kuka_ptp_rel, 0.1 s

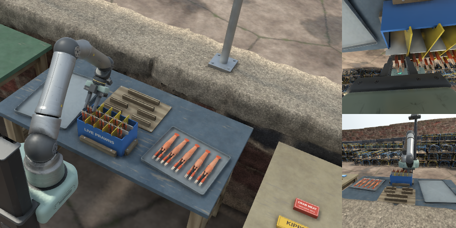R joints -19 48 -13 89 13 84 1, 471 102 155, -63 -2 -78, 1 -100 1, 36. Torso joints 581. Base. Camera -639 -761 1401, 69 27 -67, 45 -88 11

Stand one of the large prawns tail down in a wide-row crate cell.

PTP_REL {A1 0.04, A2 -0.31, A3 -0.03, A4 -0.56, A5 -0.11, A6 0.85, A7 0.14}
